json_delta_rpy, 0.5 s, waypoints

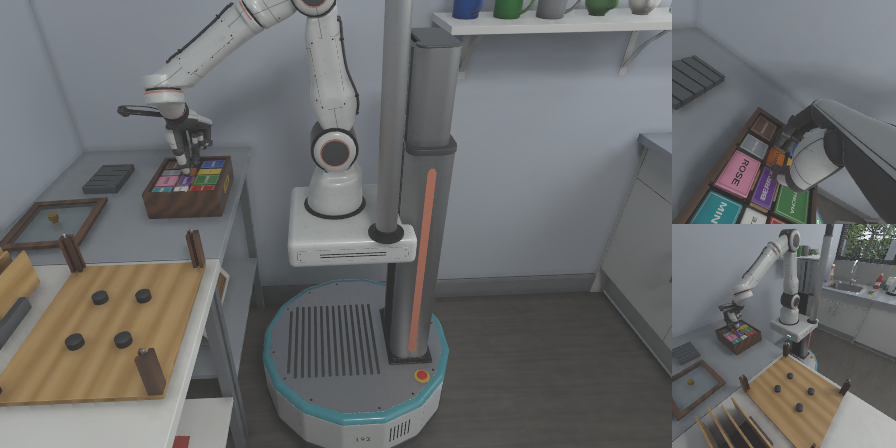R 478 -130 873, 2 0 -100, -2 -100 0, 35, tips 21 37 177, 34 93 179, 9 94 178, -15 61 79, -31 59 72. Base. Camera 100 1063 1441, -3 -83 -55, -100 5 -1

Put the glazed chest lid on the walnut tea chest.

{"arm": {"position": {"x": 17.1, "y": 7.7, "z": 15.0}, "rotation": {"roll": 0.0, "pitch": 0.0, "yaw": 1.0}, "grip": 0.28, "thumb": {"thumb_x": -0.1, "thumb_y": 0.2, "thumb_z": 0.0}, "index": {"index_x": 0.0, "index_y": 3.0, "index_z": 0.0}, "middle": {"middle_x": 0.0, "middle_y": 2.2, "middle_z": 0.0}, "ring": {"ring_x": 0.4, "ring_y": -2.3, "ring_z": 11.1}, "little": {"little_x": 1.5, "little_y": -3.1, "little_z": 7.7}}, "base": {"forward": -0.1, "left": 0.1, "turn_left": 0.0}}
